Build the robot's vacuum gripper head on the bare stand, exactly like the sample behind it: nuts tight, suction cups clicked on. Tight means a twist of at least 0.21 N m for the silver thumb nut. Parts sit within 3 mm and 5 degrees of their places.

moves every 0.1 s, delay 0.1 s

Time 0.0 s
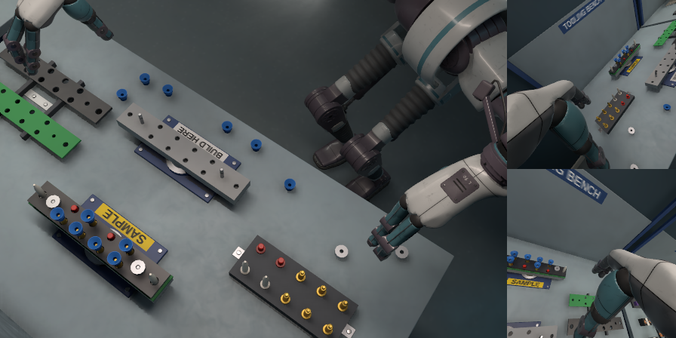C563 R419678404500600500414500449119t521486652i530630654m506630655e444706497 L566690328500600501586500551119t521514652i530370654m506370654e671713329

hold
B500498502
B499494506
B498488513
B497482520
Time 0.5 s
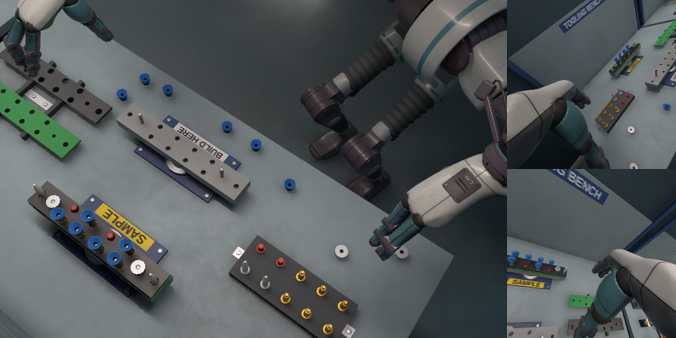C563 R419678403500600500414500448119t521486652i530630654m506630655e443706497 L567690328500600501586500552119t521514652i530370654m506370654e672713330

B497477526
B496472531
B496468535
B495465539
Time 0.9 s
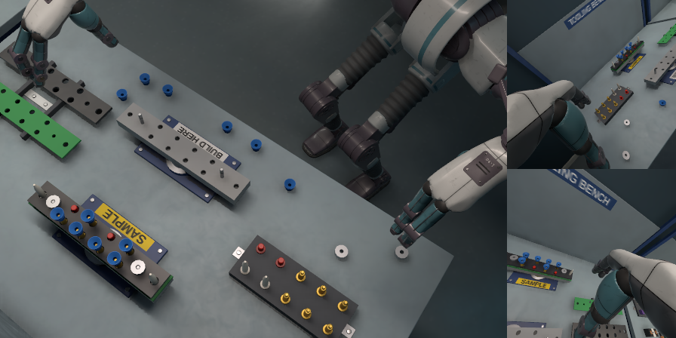C563 R423678398500600500419500442119t521486652i530630654m506630655e440706494 L576690335500600501581500558119t521514652i530370654m506370654e679713343

B495463540
B495463541
B496463541
B496464540
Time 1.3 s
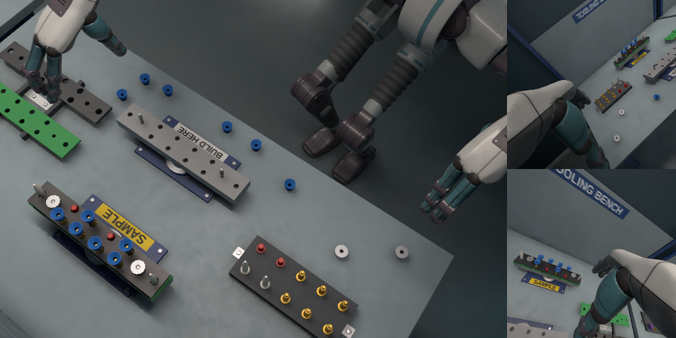C563 R429678391500600500426500432119t521486652i530630654m506630655e435706488 L589689347499600501574500567119t521514652i530370654m506370654e690713366

B496467537
B496470533
B496474529
B497479524
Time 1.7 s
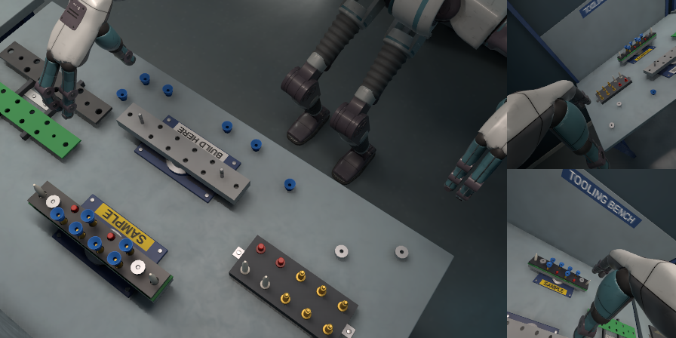C563 R434678385500600500434500425119t521486652i530630654m506630655e430706482 L598689358499600500566500575119t521514652i530370654m506370654e697713389

B498485518
B499491511
hold
hold
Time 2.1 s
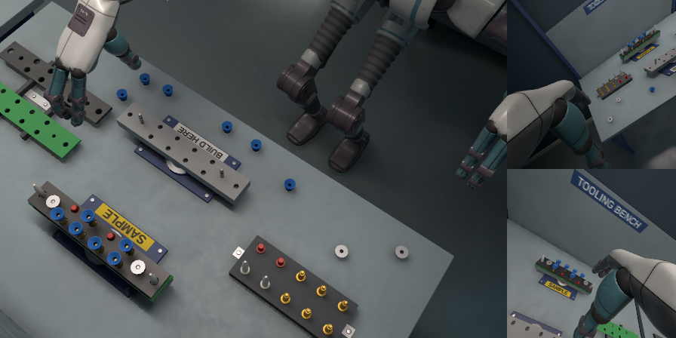C563 R437678382500600500437500422119t521486652i530630654m506630655e429706478 L602689363500600500563500578119t521514652i530370654m506370654e700713400

hold
hold
hold
hold
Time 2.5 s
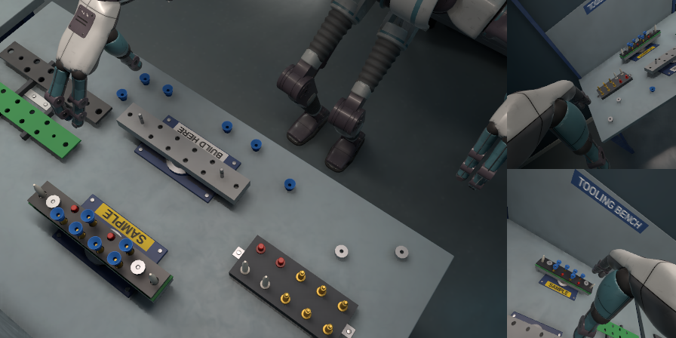C563 R438678382500600500437500422119t521486652i530630654m506630655e429706478 L602690362500600501563500578119t521514652i530370654m506370654e700713400

Li499500500m500502500
Li497500500m500524498
Li494500500m500554482
Li493500499m502567454
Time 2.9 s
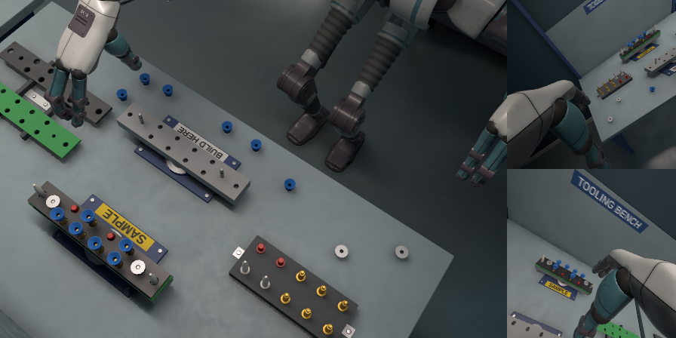C563 R438678382500600500437500422119t521486652i530630654m506630655e429706478 L602690362500600501563500578116t521514652i528371654m506384654e700713400

Lm503550448
Lm502523461
Lm501506484
Lm500502492
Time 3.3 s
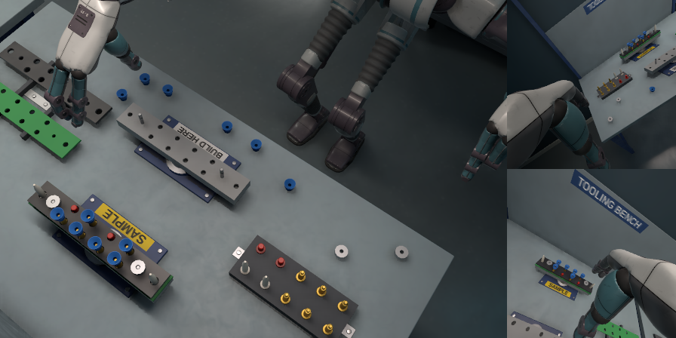C563 R437678382500600500437500422119t521486652i530630654m506630655e429706478 L602690363500600501563500578084t521514652i522374654m508445600e700713400

Lm500500494
hold
L500501499
L499502498
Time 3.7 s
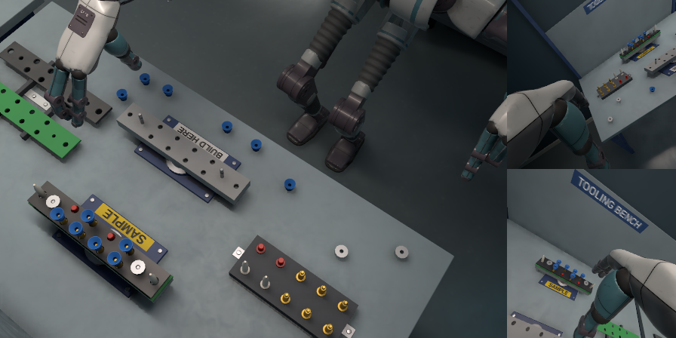C563 R437678382500600500437500422119t521486652i530630654m506630655e429706478 L602690362500600501563500578084t521514652i522375654m508445593e700713400

L498503497501501501500
L498503497
L498504495501502501500e498506498
L497506494501502501500e497509497
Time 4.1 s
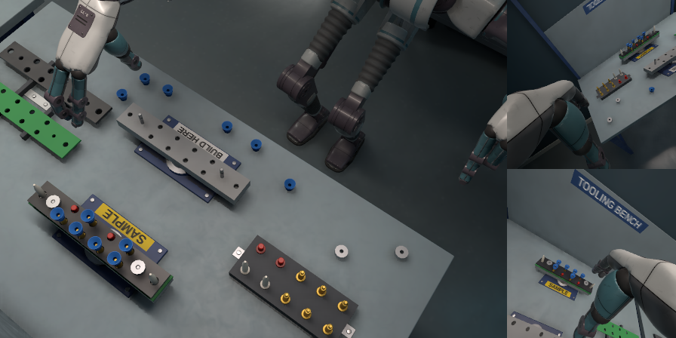C563 R438678382500600500437500422119t521486652i530630654m506630655e429706478 L602691361499600502564500577084t521514652i522375654m508445593e700714400

L495507493502502502500e497510497
L494508492502502502500e495508496
L494509491502503502500e496508497
L492510491502503502500e495510496
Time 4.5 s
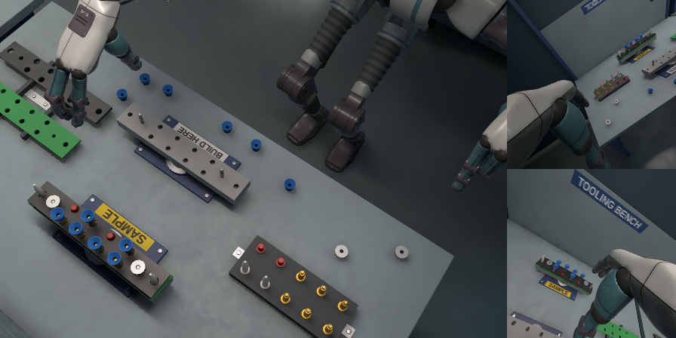C563 R438678382500600500437500422119t521486652i530630654m506630655e429706478 L599694358496600504566499575084t521514652i522375654m508445593e698717399

L491511490502503503500e493511495
L489511489502504503500e491512493
L488513489502505503500e492513494
L485513489502505503500e491512493
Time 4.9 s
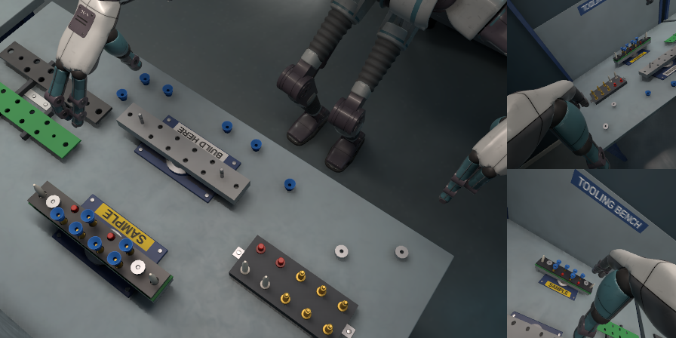C563 R438678382500600500437500422119t521486652i530630654m506630655e429706478 L595698354493599508570499571084t521514652i522375654m508445593e696721397

L483514488502505503500e488512491
L481513488502505503500e487512490
L480514488502506503500e486513490
L478515489502506503500e484513489
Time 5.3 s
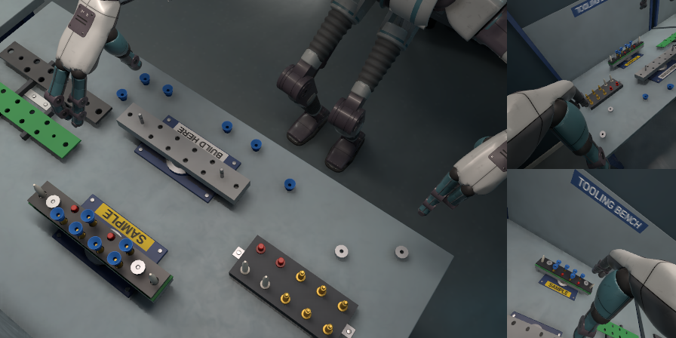C563 R438678382500600500437500422119t521486652i530630654m506630655e429706478 L588704350490599512575500566084t521514652i522375654m508445593e692725394

L475515489501506503500e484512489
L472515490501507503500e483511488
L470514490501507503500
L469514491501507503500e480509487
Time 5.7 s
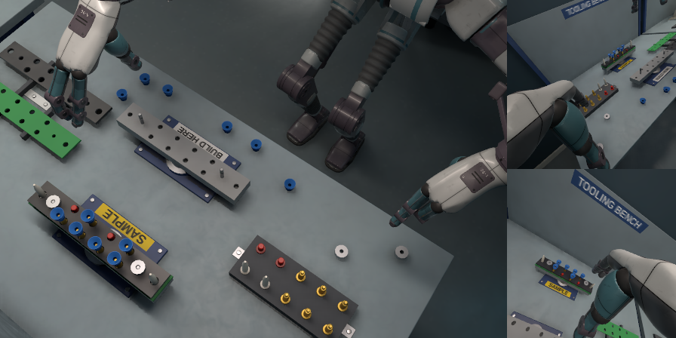C563 R438678382500600500437500422119t521486652i530630654m506630655e429706478 L577710345488598515582501558084t521514652i522375654m508445593e685729389

L468513492500507503500e480506487
L466513493500507502500e480504487
L465512494499508502500e480501487
L464511495499508502500e480499487
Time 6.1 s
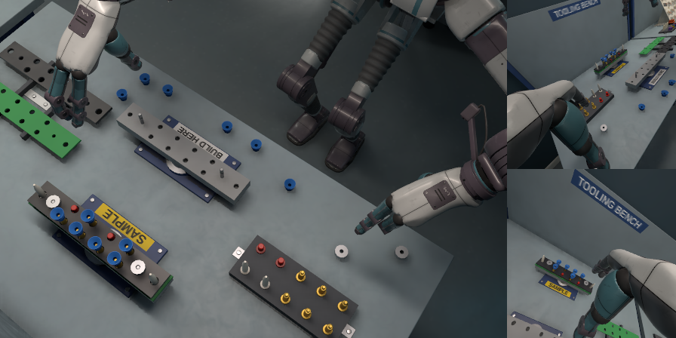C563 R438678382500600500437500422119t521486652i530630654m506630655e429706478 L563716342487598518587503549084t521514652i522375654m508445593e676732383

L464511496499507501500e480498487
L464511497498507501500e478497487
L464509498498507501500e479495488
L464509499498507501500e479493488
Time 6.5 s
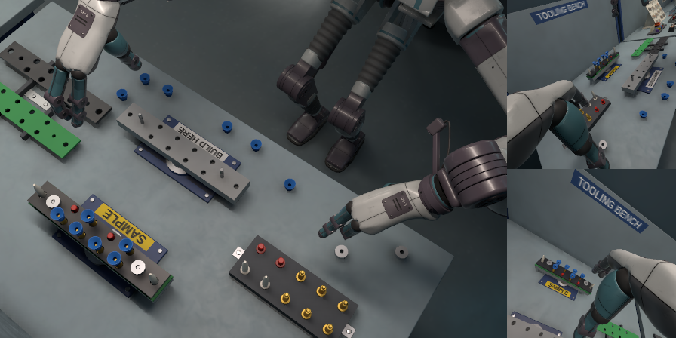C563 R437678382500600500437500422119t521486652i530630654m506630655e429706478 L548720340488598517592504539084t521514652i522375654m508445593e667731377

L466508499497507500500e479491488
L467508500497507500500e481490489
L468507500497506500500e482489490
L469506501496506500500e483488491
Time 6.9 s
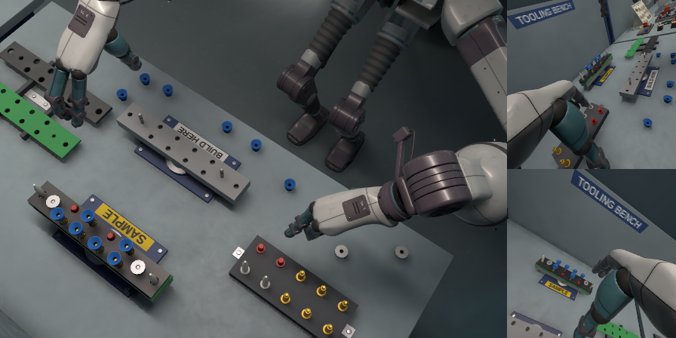C563 R437678382500600500437500422119t521486652i530630654m506630655e429706478 L534724340491598516596505529084t521514652i522375654m508445593e657728371

L472505500496506499500e482486491
L474505501496505499500e483487492
L475505501496505499500e484488493
L478505500496505499500e486487494
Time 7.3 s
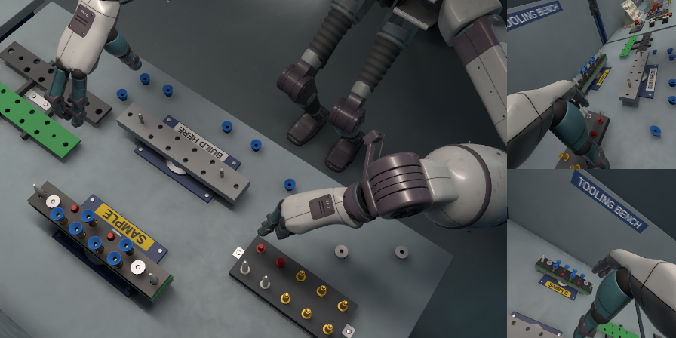C563 R437678382500600500437500422119t521486652i530630654m506630655e429706478 L522726340494599511598504520084t521514652i522375654m508445593e649722367

L480504500496504499500e486486494
L482503500496503499500e488487495
L484502499497503499500e490488496
L486502499497503499500e489488496
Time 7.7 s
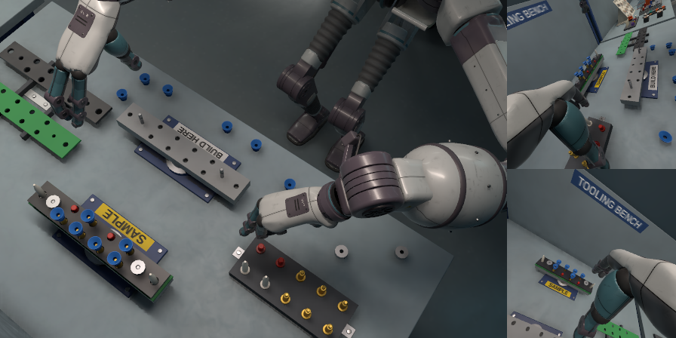C563 R437678382500600500437500422119t521486652i530630654m506630655e429706478 L514728340497600506599502514084t521514652i522375654m508445593e643717365

L488502499497503499500e491490497
L490502499497502499500e493492498
L492501499497502499500e493492498
L493501500e494492498
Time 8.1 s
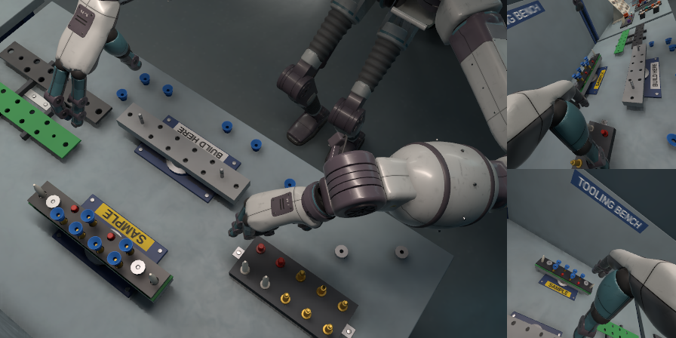C563 R437678382500600500437500422119t521486652i530630654m506630655e429705478 L509729339499600502599501511084t521514652i522375654m508445593e639713364

L494501500499501499500e497495499
L496501499499501500500e497496499
hold
L500500500
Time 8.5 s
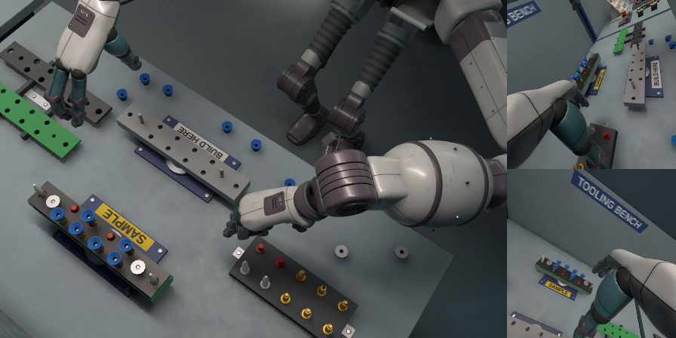C563 R437678382500600500437500422119t521486652i530630654m506630655e429706478 L507729339500600500600500509084t521514652i522375654m508445593e637710363

hold
hold
hold
R495504502t500503501i500497501m500497500e494498510 L500505500t500497501i499503501
R489509506t500506501i500494501m500493500e487495521 L500510500500500499500t500494501i499507500
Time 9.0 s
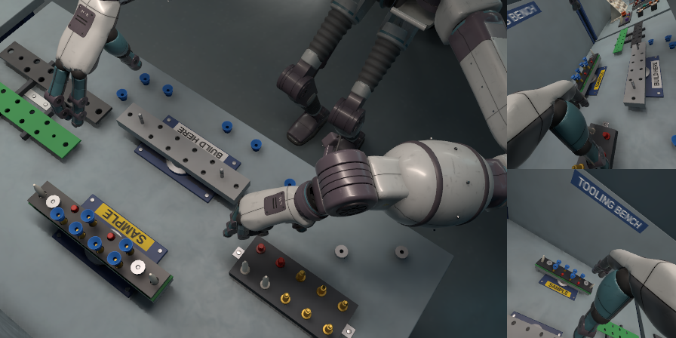C563 R438678382500600500437500422119t521486652i530630654m506630655e429706478 L507729339500600500600500509084t521514652i522375654m508445593e637710363

R479517512t500509501i500491501m500490500e478493537 L500513500t500491501i500510500
R471525517500499500500t500511501i500490500m500489500e473494550 L499512500t500489501i500510500
R463530521t500511500i500490500m500489500e473495556 L499507500499500500500t500489500i500509500
R461531522t500511500i500490500m500489500e478505551 Lt500489500i500510500
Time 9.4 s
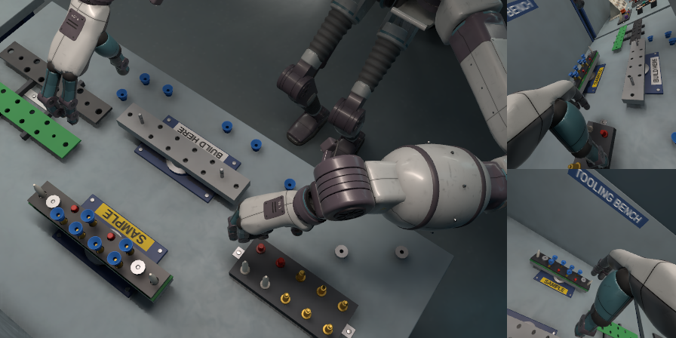C563 R430685386499600500438500422104t522496653i530620655m506620654e421703492 L507734339500600500600500509069t522505653i522385655m508445593e638711363

R460533522499499499500t500510500i500489500m500489500e484518541 Lt500489500i500511500
R461534522t500501500i500501500m500499500e487523537 Lt500489500i500510500
R460534522t500505500i500498500m500499500e489521537 Lt500489500i500510500
R460534522t500499500m500499500 Lt499490500i500510500
